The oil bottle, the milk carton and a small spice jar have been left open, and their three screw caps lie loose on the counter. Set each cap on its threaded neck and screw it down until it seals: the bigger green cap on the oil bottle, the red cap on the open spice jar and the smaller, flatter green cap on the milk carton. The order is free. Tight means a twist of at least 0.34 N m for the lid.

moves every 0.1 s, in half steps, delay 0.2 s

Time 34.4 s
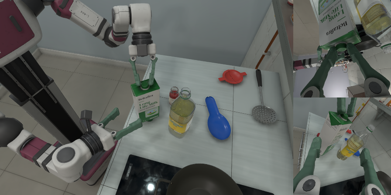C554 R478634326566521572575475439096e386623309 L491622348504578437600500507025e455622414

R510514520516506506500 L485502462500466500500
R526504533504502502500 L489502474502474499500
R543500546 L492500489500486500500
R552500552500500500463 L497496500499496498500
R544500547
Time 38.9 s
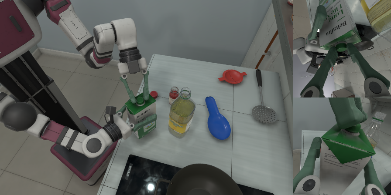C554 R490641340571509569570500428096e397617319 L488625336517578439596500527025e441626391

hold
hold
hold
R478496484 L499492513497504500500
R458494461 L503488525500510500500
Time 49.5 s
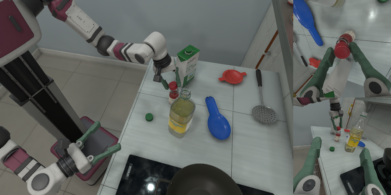C554 R462639313572509569570500428096e372630307 L520658376535593487407536505037e449626409

L507504500503500510500
L508502497507500520500
L505502497510500525500
L503502498510500527500
L502504499510500527500
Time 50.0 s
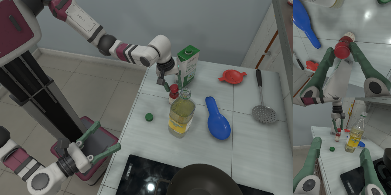C554 R461639313572509569570500428096e372630307 L522660375527596489404528505037e453622406

L501504502511500526500
L498504501509500523500
L496508501505500514500
L497514502
L498510501
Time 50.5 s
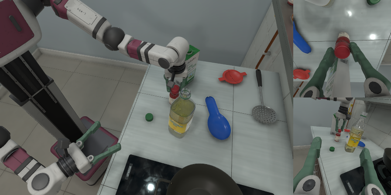C554 R462639313572509569570500428096e372630307 L522661374502600499400502507037e464608397

hold
hold
hold
L498512501500528503500
L498514501500558503500
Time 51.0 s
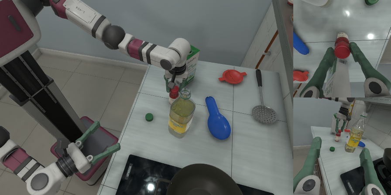C554 R461639313572509569570500428096e372630307 L522662374501600500400501507037e464606395

L498516501500578500500
L500516503500592500500
L500516503498598501500
L500518503498598501500
L500518503498600501500
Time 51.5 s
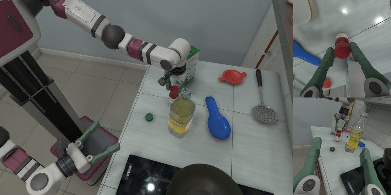C554 R461639313572509569570500428096e372630307 L522662374501600500425500566037e464606395

L500518503500600500500
L501518502498600501500
L501518502500600503500
L498518501500598503500
L498518501498598501500
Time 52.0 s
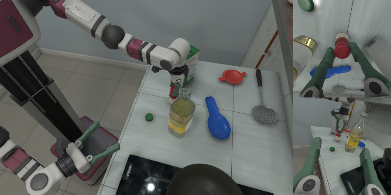C554 R461639313572509569570500428096e372630307 L522662375501600500499500600037e464606395

L498518501498600501500
L500518500500594503500
L500518500500558503500
hold
L498518501500504503500
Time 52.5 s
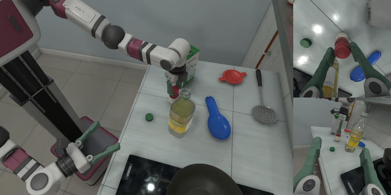C554 R461639313571509569570500428096e372630307 L522662375501600500579499561037e464606395

hold
hold
R512512496493504505472 L492492489497500500500
R520520493487508507500 L483466476495500496500
R523526491481510508500 L474450464493502490500
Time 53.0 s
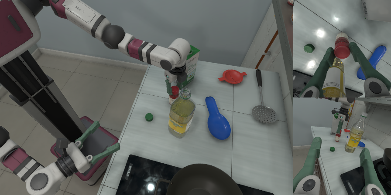C554 R461639313572509569569500428096e372631307 L521662374501600500584499554037e463608396

R525530490480512510500 L458450459489500488500
R529534489481514511500 L440456447486496490500
R535536490484514512500 L429462438482494496500
R533530494487512509500 L432472428480494500500
R527524496492510506500 L437478419481492504500
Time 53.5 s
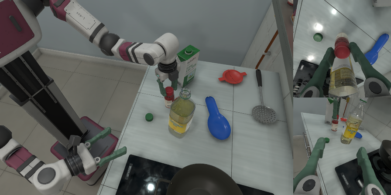C554 R468646311576525559562494422075e374630307 L512652364509599491584497555037e456616397

R515512497495506503500 L449480408482492506500
L461482400486494505500
L462486399493500507500
L457488403497506510500
L450490410500510517500
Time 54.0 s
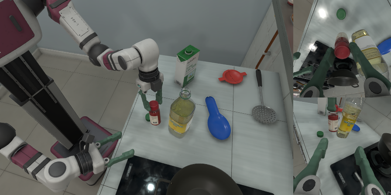C554 R474651310579533552557491419068e377628308 L497645341508597476580509560037e447619385

R501502502 L449492421503512522500
R511506509 L456494443503512522500
R522508516 L468494462503508518500
R532512524 L486496483500504510500
R539514526499500498460 L496498498
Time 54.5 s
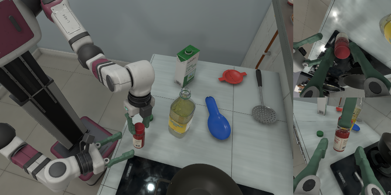C554 R475652310579533552557492418068e378628308 L484643318489597478582521553037e446606370

R535512524500500500460 L500498503
R523510515500500500460
R510506507
R501500502500502500460
R497498500500502500460
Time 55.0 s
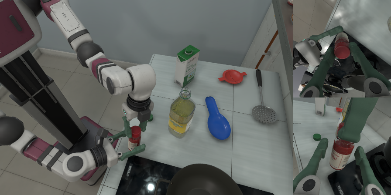C554 R483655316579532552558491419066e387623310 L482643316485596479582524551037e446604369

R497500500500500500460
R500500500500500500460
R500500500498500501490 L501500502
R500500500500500500490
R500500500500500500490
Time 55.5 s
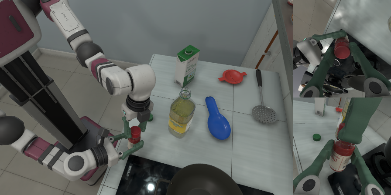C554 R483655316579532552557491418037e387623311 L482643316485597479582524551037e446603369

hold
hold
L500498500497526495500
L500500500492556489500
L500500500487578482500
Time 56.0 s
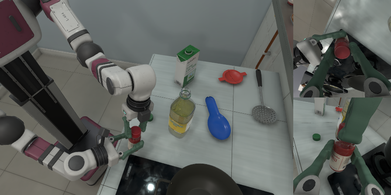C554 R484656316579533552557491418036e387623311 L482643316485596479584524549037e447603369

L498498501485594479500
L498498501484600477500
L498500501484602477500
L498500501485602479500
L498500501485600479500
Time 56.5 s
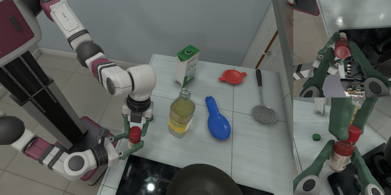C554 R484655316579532552557491418036e387623311 L482643316485596478595508469037e446603369

L498500501484600477500
L498500501485600479500
L498498501486592480500
L498498501488578484500
L498500501491560487500
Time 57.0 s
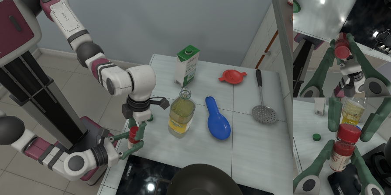C554 R483656316579532552557491418036e387623311 L482643316485596479529484406037e446603369

L498500501495544489500
L500498503498528494500
L498498504499518496500
L498498504500512497500
hold
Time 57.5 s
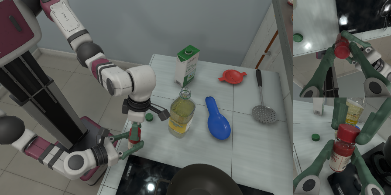C554 R484656316581532550555491417036e386624311 L482643316485596478487476404037e446603368

hold
R497500500500494503532
hold
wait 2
R497498500
hold
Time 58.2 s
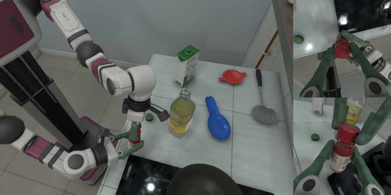C554 R484656316581532550555491417037e386624312 L482643316485596478484476404037e446603369

hold
hold
hold
hold
hold
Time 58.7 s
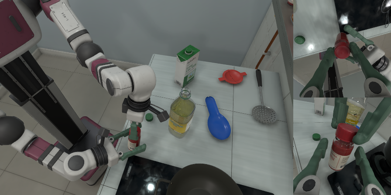C554 R484655316579533552557491418068e387623311 L482643316485597479482477404037e446603368

hold
R482494488 L505502507498500497500
R463486475 L509504516497498492500
R441480459 L513504528497496485500
R426478447 L518506539496494481500
R421484441 L523510553495490476500
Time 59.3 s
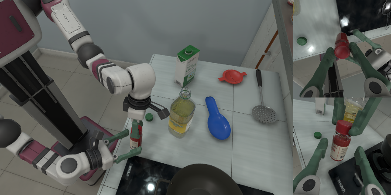C554 R476653310579533551557491418068e379627308 L484644320491597477482476405037e445608371

R427490442 L526510567495488472500
R445496454 L532514586496486471500
R465498468 L538516598497486472500
R484500484 L544518606503490480500
R495500496 L550520607511496487500
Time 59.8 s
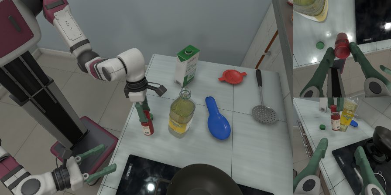C554 R460651297579533552557491418068e367630302 L491647337516595473486475404037e438621380

L561520596517500496500
L575520584518502504500
L577520570518502512500
R502500499 L572522559517500517500
L557526545516496518500
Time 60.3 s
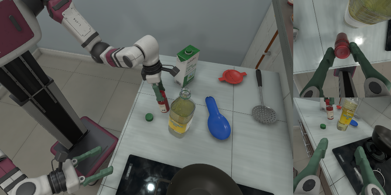C554 R458651296579533552557491418068e365630300 L510654365519597486487489401037e450623400

L539528534513494518500
L523526523510496515500
L513522515507496513500
L508518511504496509500
L505512507505498507524
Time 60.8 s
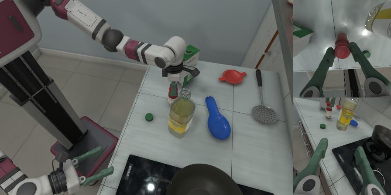C554 R458651296579533552557491418068e365630301 L521661374503600498492498400037e462610398

L501506502502498503500
L498502501
hold
hold
hold
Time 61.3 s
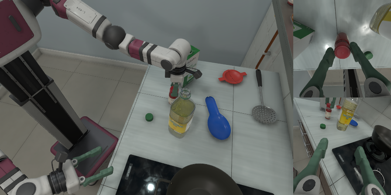C554 R458651296579533552557491418068e365630301 L522663375500600500493500400042e464606396

hold
hold
hold
hold
L497500500496488491500
L493500497489476481500
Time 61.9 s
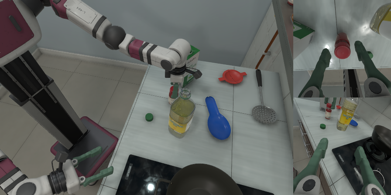C554 R458651296579533552557491418068e365630300 L522663375500600500493500400061e464607396

L486500498480466475500
L480500492473458473497
L467504477464444474500
L456510463453432479500
L449512456449424497500
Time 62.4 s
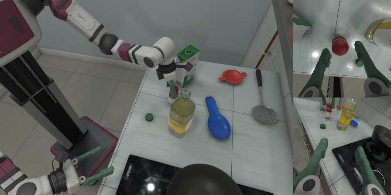C554 R458650296579533552557491418068e365630300 L518663373522596486521481404061e454621406

L445514454448422517500
L449514460456432531500
L455514468465446540500
L460512475473456544500
L462510478477464546500
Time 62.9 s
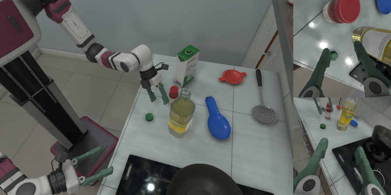C554 R458650296579533552557491418068e365630300 L504666362530589465577456454058e436634409

L466508480482468547500
L468508483485472545500
L473506487488480538500
L481502491491486529500
L492500496496492515500
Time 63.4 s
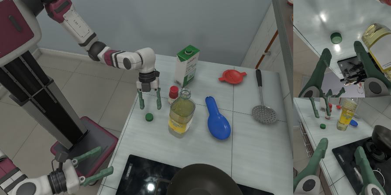C554 R458651296579533552557491418068e365630300 L494669356503588453599492490058e439633411

hold
hold
L497518492501500502500
L500536486502500503500
L501548484
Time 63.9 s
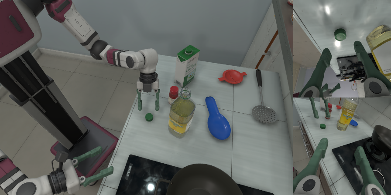C554 R458650296579533552557491418068e365630301 L492671355498588452600499493058e440632410

L501554487503500500460
L500544493502500499460
L499528498500500500460
L498514501
hold
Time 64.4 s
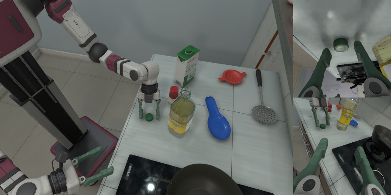C554 R459651296579533552557491418068e365630301 L493682352497588453600500493058e440632406

L500500500500500500460
L500500500500500500460
L500500500500500500462
hold
hold
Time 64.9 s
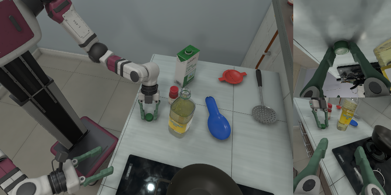C554 R458651296579533552557491418068e365630300 L493683352496588453600501493036e440632406

L508480497501486494500
L517458496501470487500
L524432493500452483500
L532408490497436482500
L535392487491424487500
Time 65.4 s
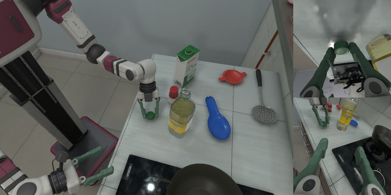C554 R459651296579533552557491418068e365630300 L495677351509588454599494509035e437633406

L539384489484418494500
L539382492477416502500
L537382493473418507500
L535380494471418511500
L535378494469418512500
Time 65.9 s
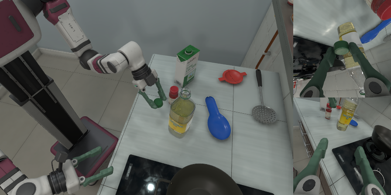C554 R458651296579533552557491418068e365630300 L506643349547581464561499579035e434631393

L537382493471416508500
L539388489475412506500
L543406481477416499500
L545428477483424493500
L539454479489444491500
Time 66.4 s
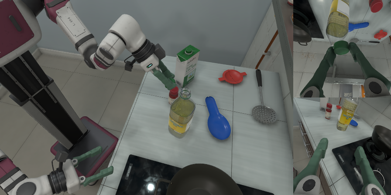C554 R458650296579533552557491418068e365630301 L515614347561578485493524597035e446617381

L532474482493464490500
L516490491497484495500
L503498498499496498500
hold
hold
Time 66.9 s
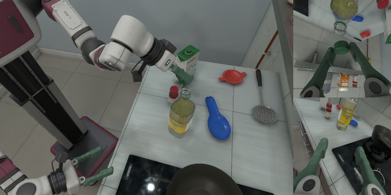C554 R458651296579533552557491418068e365630301 L523605342567574504459533585035e451602371

hold
hold
L504518495
L506534488
L505538489
L503536493
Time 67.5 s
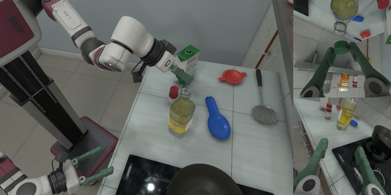C554 R458651296579533552557491418068e365630301 L523608341567574504459533585035e450603371

L502526496
L502512499
L503506498502500503500
L507504495507500510500
L508502494510500517500
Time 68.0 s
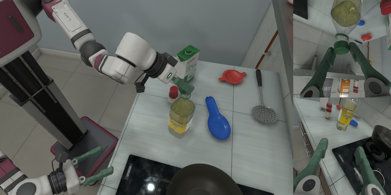C554 R458651296579533552557491418068e365630300 L524614340568574504459533585035e448605372

L505504497515500524500
L503504498516500526500
L503504498516500523500
L503504498515500521500
L500506500512500521500
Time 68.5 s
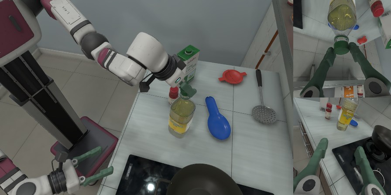C554 R458651296579533552557491418068e365630300 L526616339554583513455515588035e454593368

L497510502508500514500
L497514502
hold
hold
L500510503
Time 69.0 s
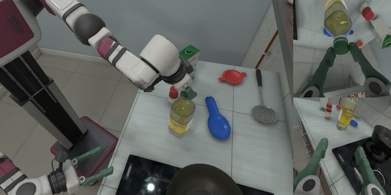C554 R458650296579533552557491418068e365630301 L526617339542588521454501589035e455577364

hold
hold
L500510500502512503500
L503512500502526503500
L503512500501536502500
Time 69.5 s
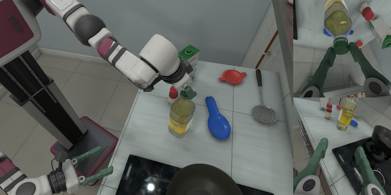C554 R458650296579533552557491418068e365630301 L526618339542588521454501589035e456577364

L503512500501544502500
L502512499501556502500
L502512496501566502500
L502512496501574502500
L502514496501578502500
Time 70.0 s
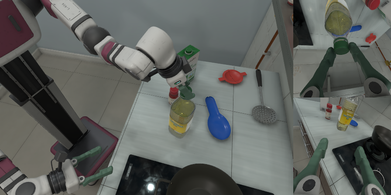C554 R458650296579533552557491418068e365630300 L526618338547588504489501599035e456592370

L501514494501580502500
L499514496501580502500
L499514496501580502500
L498514494500580500500
L497512495500578500500
